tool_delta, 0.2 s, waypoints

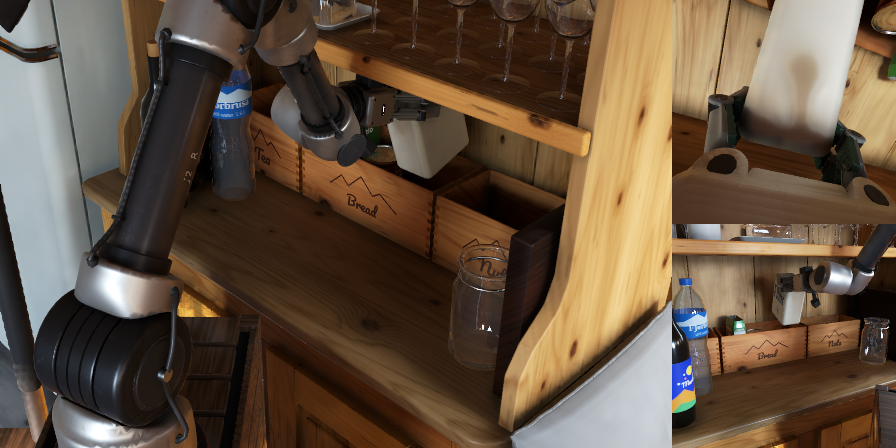R 131 573 1381, 72 16 68, -69 2 73, 80. Camera 868, 0 51 86, 100 0 0

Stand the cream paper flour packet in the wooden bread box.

R508507517498507501486
